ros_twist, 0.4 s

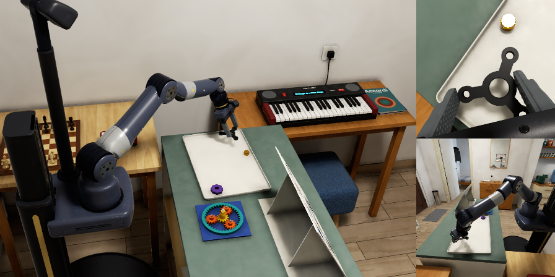R 649 337 70, 34 -24 -91, -59 -81 0, 72. Base. Camera 140 -1382 1378, 18 77 -61, 98 -21 3

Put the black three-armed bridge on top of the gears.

twist: {linear: {x: -0.062, y: -0.198, z: 0.039}, angular: {x: 0.00, y: -0.01, z: 0.06}}
gripper: {position: 0.063}
cmd_vel: {linear: {x: 0.000, y: 0.000}, angular: {z: 0.000}}
